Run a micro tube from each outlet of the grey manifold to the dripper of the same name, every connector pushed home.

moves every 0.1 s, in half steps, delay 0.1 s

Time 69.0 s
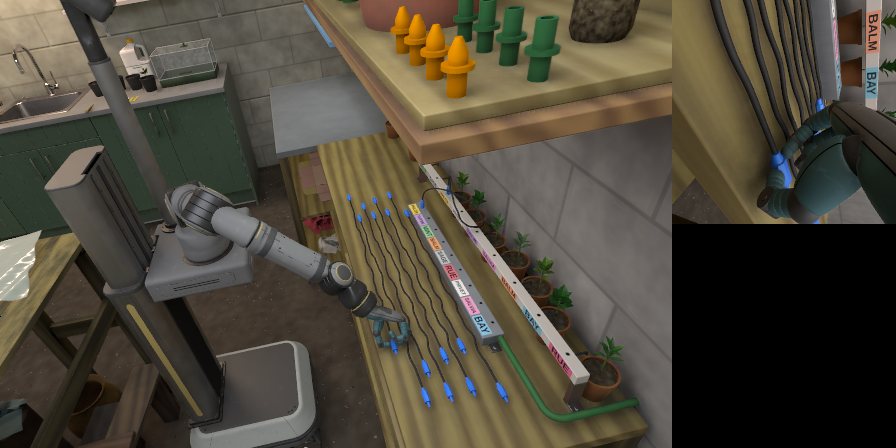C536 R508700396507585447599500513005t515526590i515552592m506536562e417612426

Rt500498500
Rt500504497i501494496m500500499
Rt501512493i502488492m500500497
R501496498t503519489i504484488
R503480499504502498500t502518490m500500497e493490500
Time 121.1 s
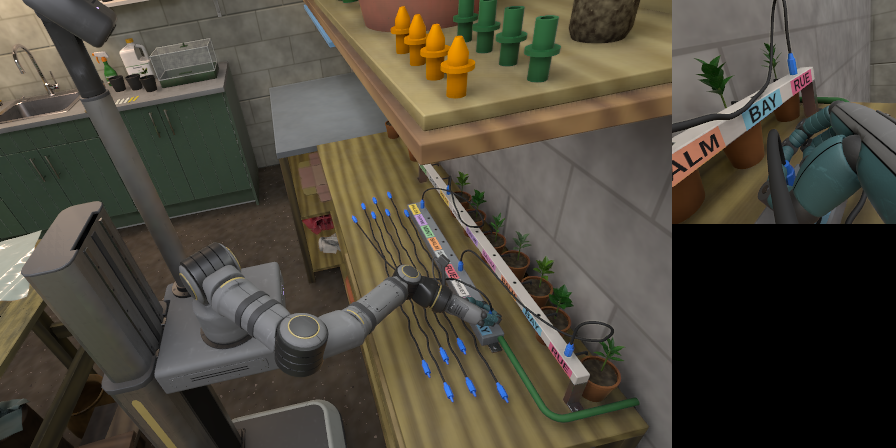C536 R566687404582552523533489406000t516529588i517542589m505537553e466647363

R510532495
R510534495
R507530497
R503528499
hold
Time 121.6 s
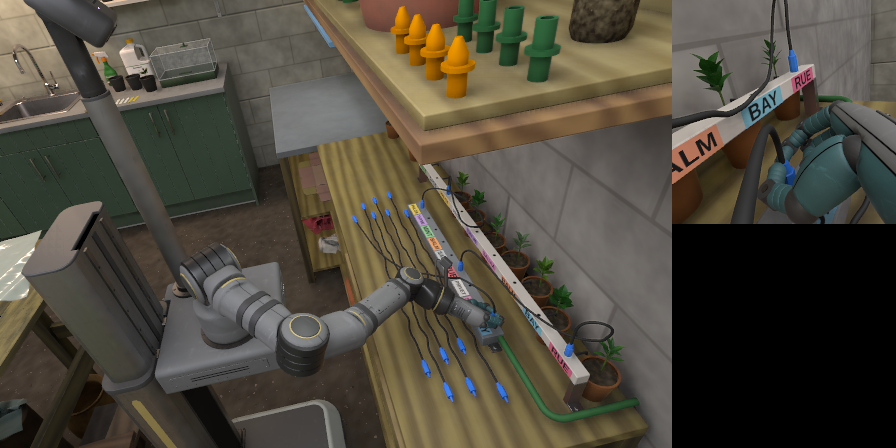C536 R567688403582552523533489406000t517529588i517542590m505537553e466647363

hold
hold
R497508498t498507499i500494497e493506493
R492492498t498502501i500501500m500499504e492500490
R492488498t497496502i498509501m500498506
Rt497494502i497512501m500500506
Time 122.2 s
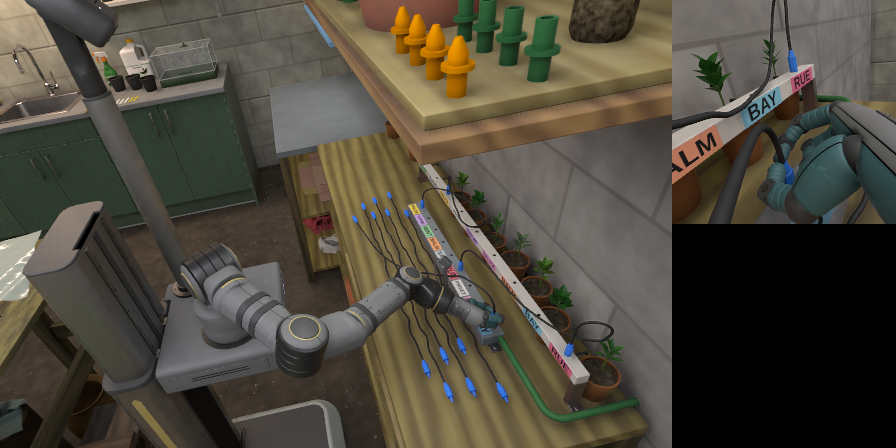C536 R567688403581553524534490406000t517529589i518544591m505537555e466647363

R493492496t498494502i497512501m500500505
R489496495t499496501i498506501m500501504
R477494491t500499500
R462488486499500502500
R442470481496500510500
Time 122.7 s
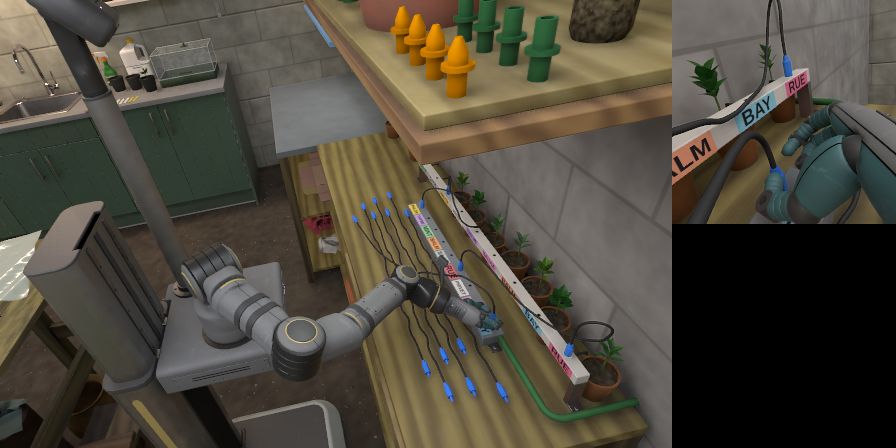C536 R564686402582553523533490406011t514523591i515556592m505537562e464646361

R426450476493498519500e457454455
R423422488490490520500e449442450
R426398502491480515500
R432382515491472511500
R434374520493468507500e433426464
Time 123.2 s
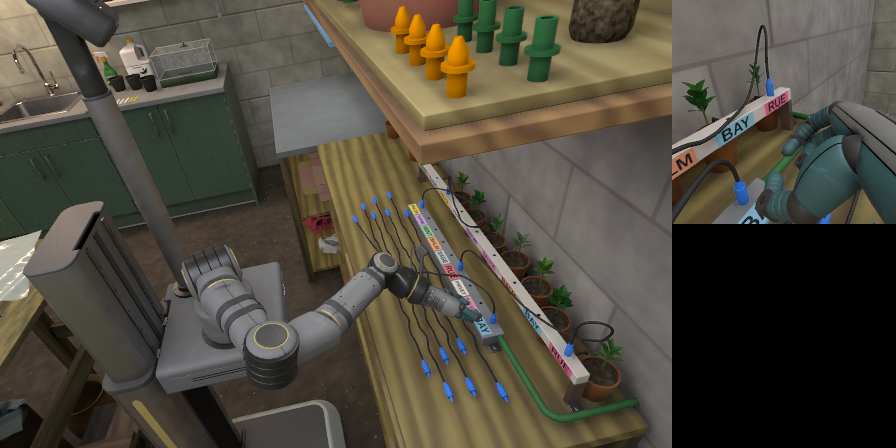C536 R550673400575561525540489409011t515523591i515556592m505537562e455637352

R436370524493466507500e430430469
R435372530494466506500e431438474
R433378544492466505500e444446484
R432390561492466505500
R432412585491468506500
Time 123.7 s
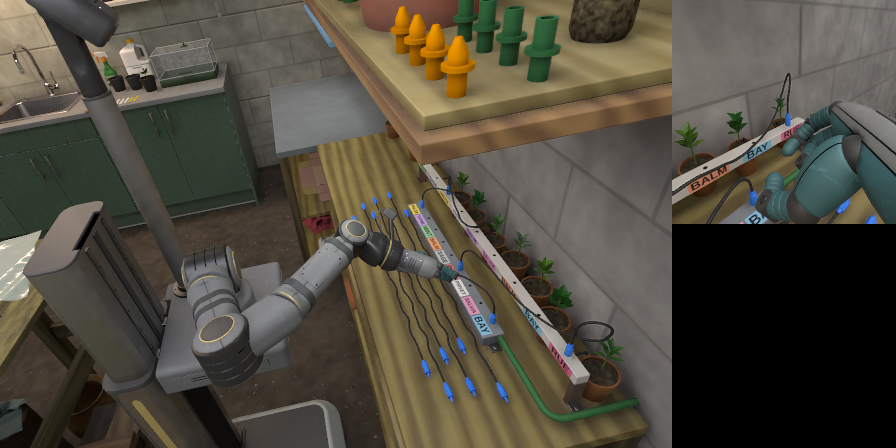C536 R537648407565566538560487421011t515523591i515556592m505537562e442624346

R438436598494468506500
R456462579495478504500
R476480546498486503500
hold
hold
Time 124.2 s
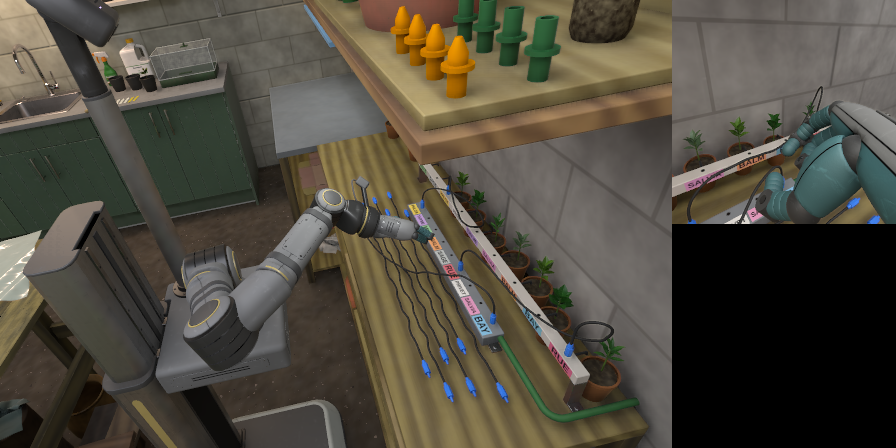C536 R527638421556570545572487432011t515523590i515556592m505537562e441616348

hold
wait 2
R503498502502500497500
R513488510505498491500
R520472524512496481500e512498507
R531454540519492469500e515492509
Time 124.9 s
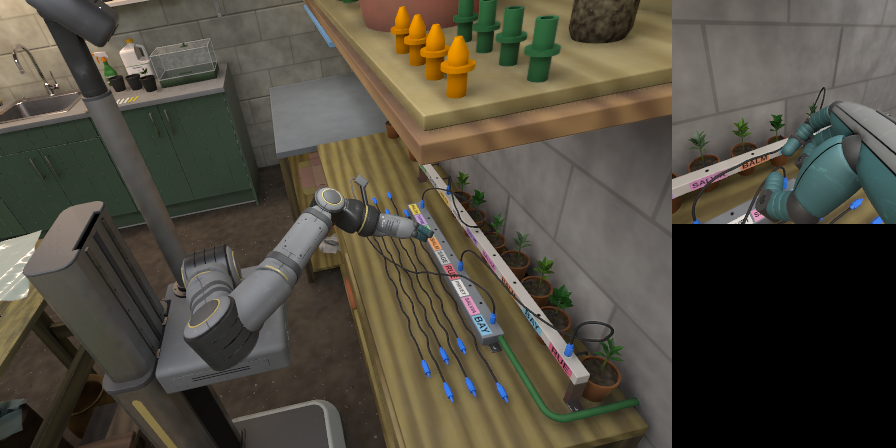C536 R527637422556568547573486433011t515523591i515556592m505537562e442616348

R536436560525484459500e517484515
R535420580530474451500e521482520
R523412603534462448500e525478525
R506410624534448448500e527476528
R482418644532434452500e530472532
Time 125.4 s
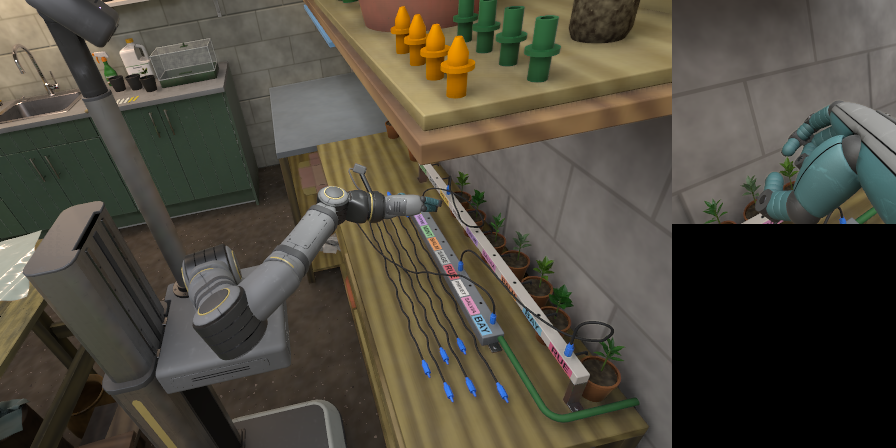C536 R534624435565543563575477439011t515523591i515556592m505537562e446613352

R456436656527420460500e530470535
R431466662514410473500e530470539
R413504658497406486500e529468541
R402546644479408499500e528470546
R402584621462416512500e526468546
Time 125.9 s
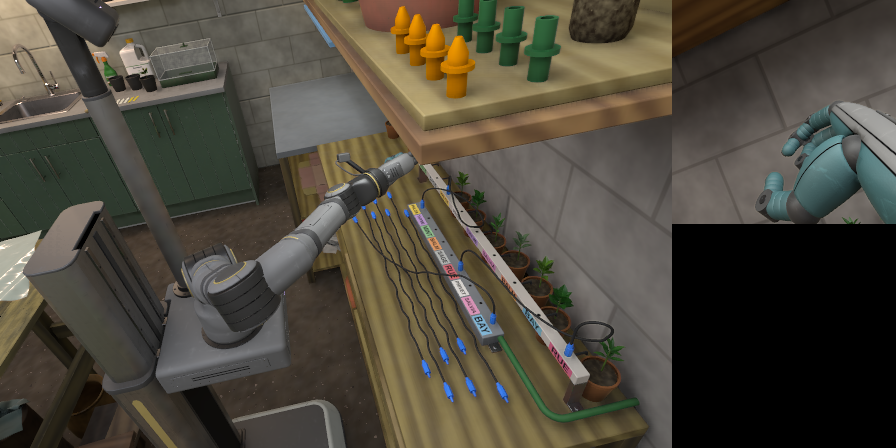C536 R525611466529517594590463479011t515523591i515556592m505537562e452607359

R412616589445428520500e523470547
R433636555431446524500e519470545
R459644522425466522500e515472544
R485638493423486518500e512472542
R507622474426500513500e509474539
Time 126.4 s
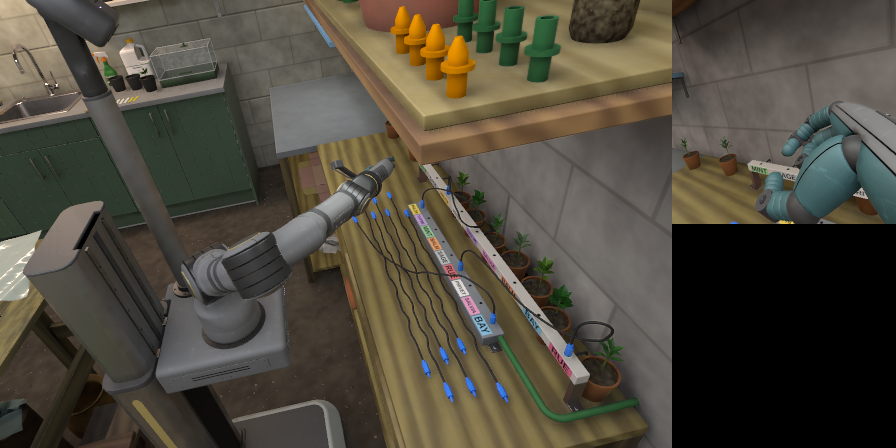C536 R507634484481549585591477533011t515523591i515556592m505537562e456601368

R527600460433512506500e507476535
R536578456443518500500e504480531
R537556459454520498500e503484525
R533536466467516496500e500488519
R522520476479512496500e499490513
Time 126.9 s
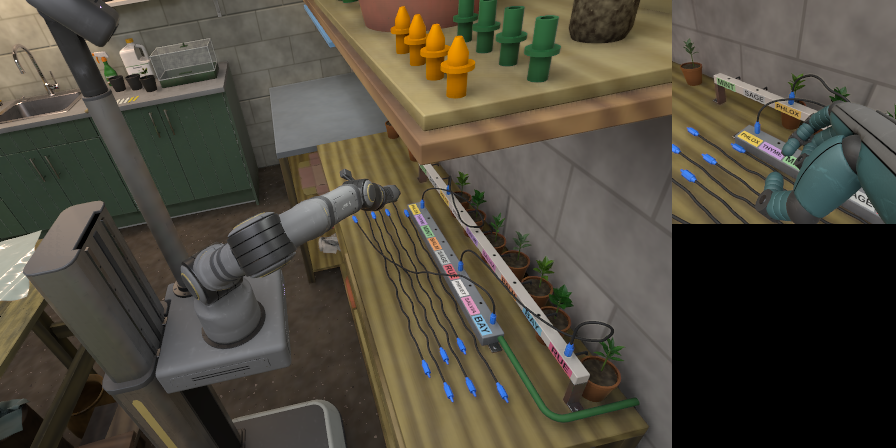C536 R511655477481579558594499534011t515523591i515556592m505537562e458596375

hold
hold
hold
R501500498
hold
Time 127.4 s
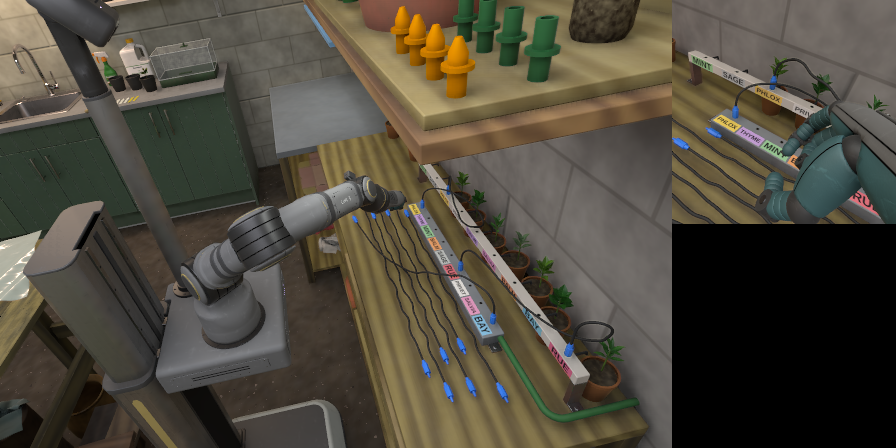C536 R514658474485585551596500529011t515523591i515556592m505537562e458595376

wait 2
R490464520
R478430540
R467404562
R457402577e494472541
R449418591e498470557
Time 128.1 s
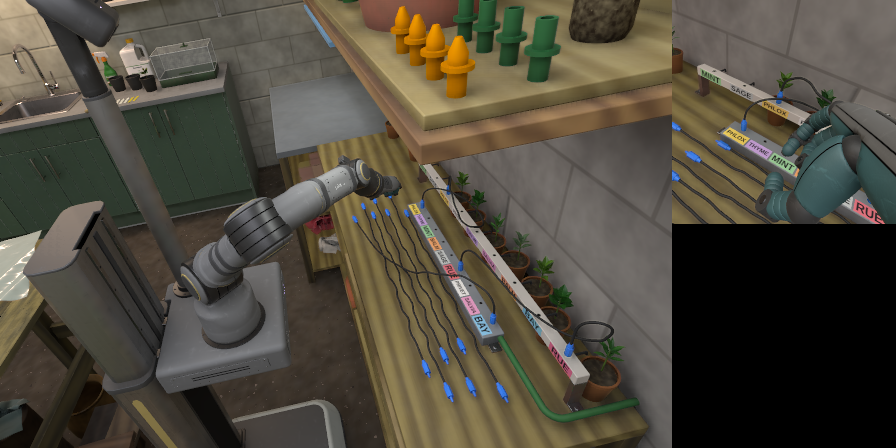C536 R510647480485585551596500529011t515523591i515556592m505537562e457593379

R443444601e498468572
R441488604e497468585
R444532599e497474592
R454572582e500482592
R463600564e505492588
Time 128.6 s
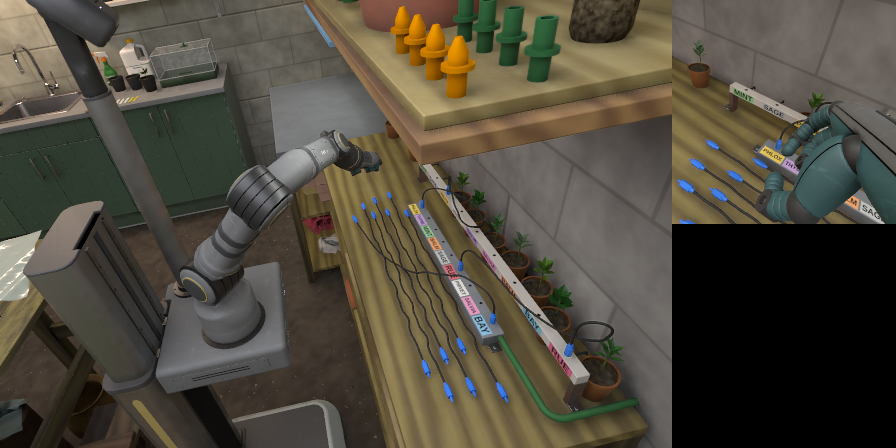C536 R500643500484585551596500529011t515523591i515556592m505537562e457587393

R473618547e515506579
R478628536e531526568
R482632529e550548556
R484632526500500500500e565570547
R484628526
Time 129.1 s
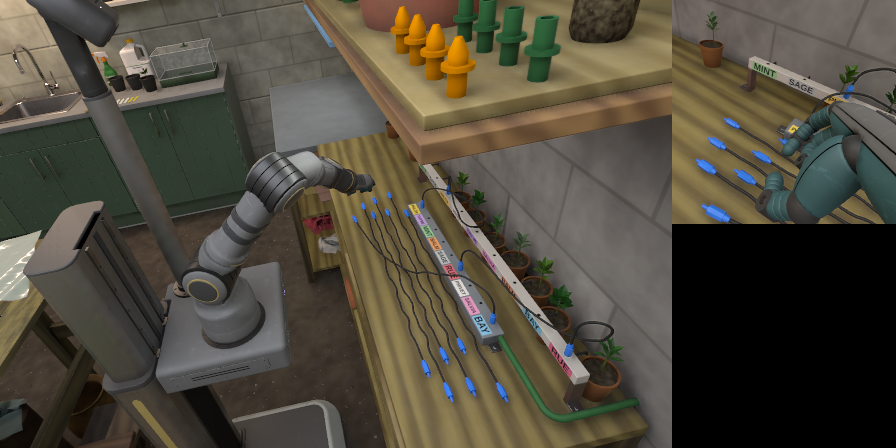C536 R495667510484585551596500529011t515523591i515556592m505537562e461589408

R485620524
R487604520
R489582514
R492552509
hold
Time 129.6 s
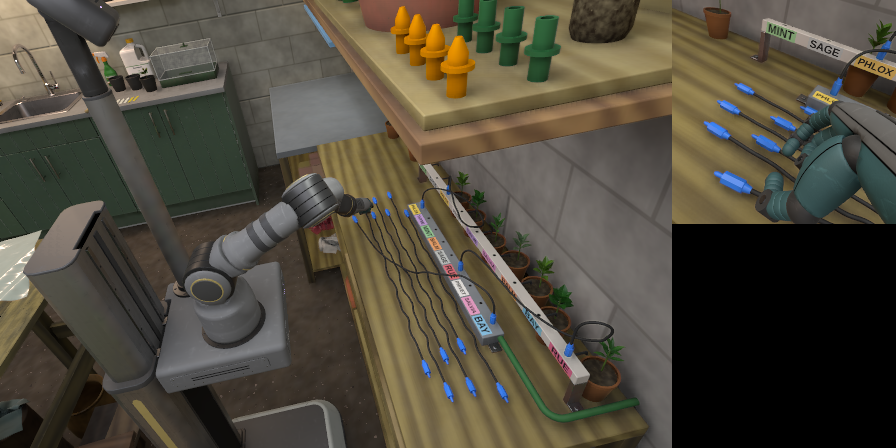C536 R492688514484585551596500529011t515523591i515556592m505537562e473605415

hold
hold
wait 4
R500498496
hold
hold
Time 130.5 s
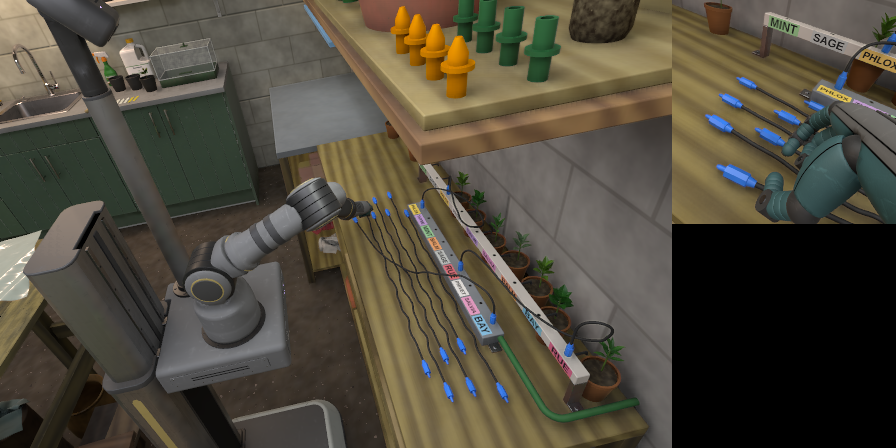C536 R492690514485585551596500529011t515523591i515556592m505537562e475608416

hold
hold
R494510517
R489524533
R484540544
R485548543
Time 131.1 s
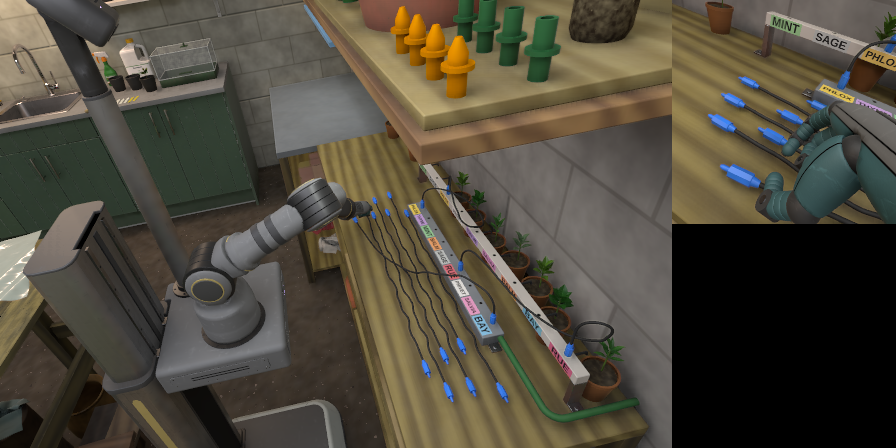C536 R491692516485585551596500529011t515523591i515556592m505537562e475610417

R489548529
R493542515
R497526505
hold
hold
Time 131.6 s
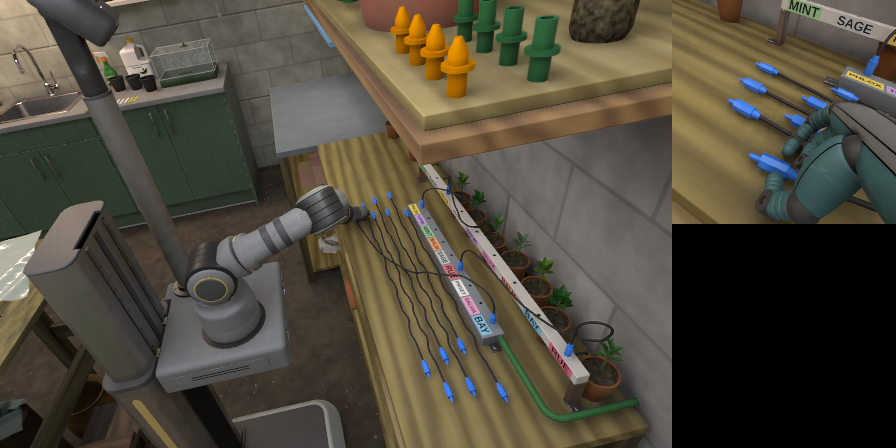C536 R489700522485585551596500529011t515523591i515556592m505537562e477618424

hold
R501500498
hold
Rt500503500i500497500
Rt500505500i500495500
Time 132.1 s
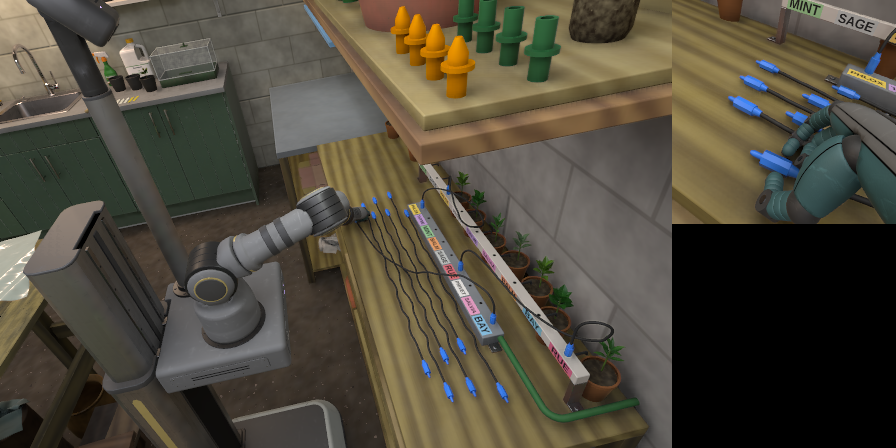C536 R489701522485585551596500529011t515523591i515556592m505537562e477619424

R501498498498500499500i500495500
Ri501495500
Ri501495500
R501500498t500500499i501497498
Rt501508495i502490494m500500498
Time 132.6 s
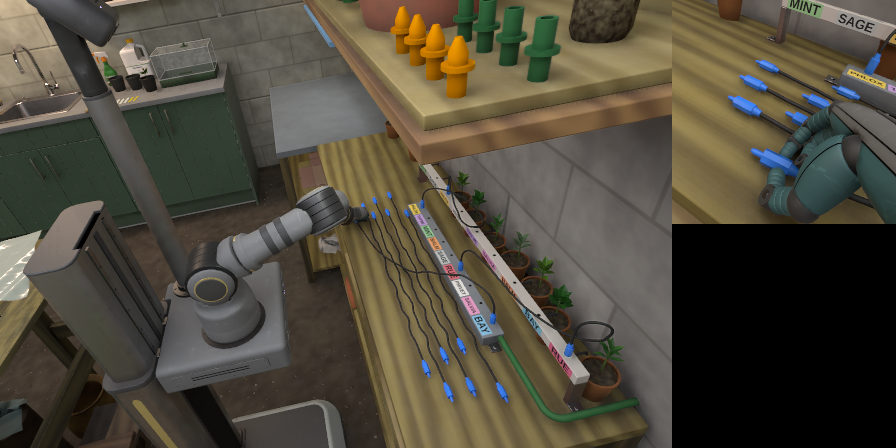C536 R489701522485585550596500529004t515527591i515550592m505537562e477618424

Rt502516490i503485489m500500497
R501496498t502518489i503484489
R501478498498500499500t503519489i503483489m500500497
R502456497498498496500
R507428488491496492500m500500497
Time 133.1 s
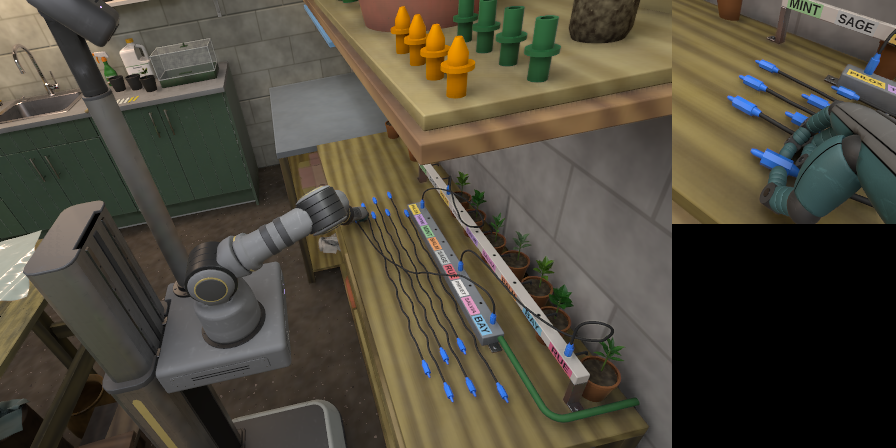C536 R490700522485585550596500529002t515528589i516548591m505537559e476618424

R515408476487492487500i504482488
R525392459481490481500
R533386445478488479500m500500498
R541386434476486478500
R545388427476486478500
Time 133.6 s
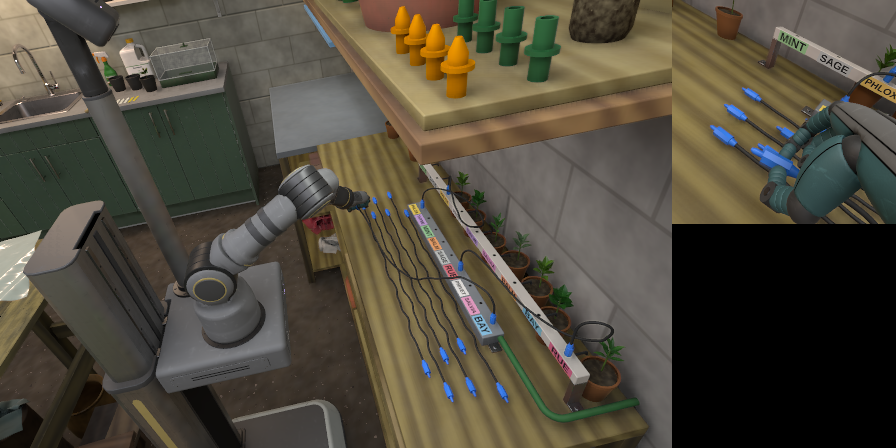C536 R493683517491591541594494534001t515528590i515548591m505537556e470602420

R547390423477486476500m500500498
R549390424475486475500
R547392423475486475500
R549392424474486477500
R548392422474486477500
